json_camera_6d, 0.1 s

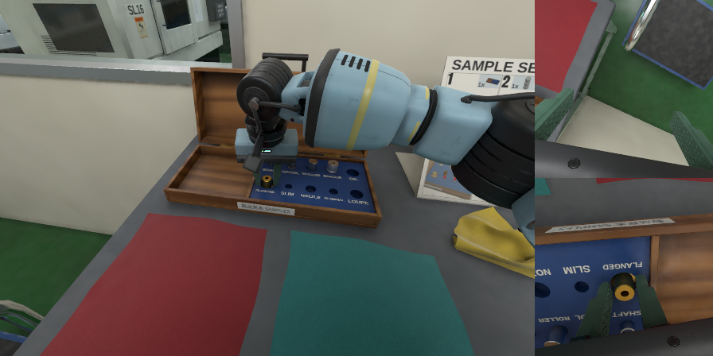R -1 2 495, 0 64 76, -100 -1 1, 27. L -406 -25 219, 0 77 64, -100 6 -7, 110. Base. Head -5 40. Camera 370, 0 -77 -64
{"right": {"position": [-0.001, 0.002, 0.495], "rotation": [-0.014, 0.764, -0.645, -1.000, -0.009, 0.011], "gripper": 0.027}, "left": {"position": [-0.406, -0.025, 0.219], "rotation": [0.087, 0.641, -0.763, -0.996, 0.056, -0.066], "gripper": 0.110}, "base": [0.000, 0.000, 0.000], "head": [-0.087, 0.698]}

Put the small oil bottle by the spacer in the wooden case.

{"right": {"position": [-0.001, 0.000, 0.493], "rotation": [-0.014, 0.763, -0.646, -1.000, -0.009, 0.010], "gripper": 0.036}, "left": {"position": [-0.406, -0.025, 0.219], "rotation": [0.087, 0.641, -0.763, -0.996, 0.056, -0.066], "gripper": 0.110}, "base": [0.000, 0.000, 0.000], "head": [-0.084, 0.697]}
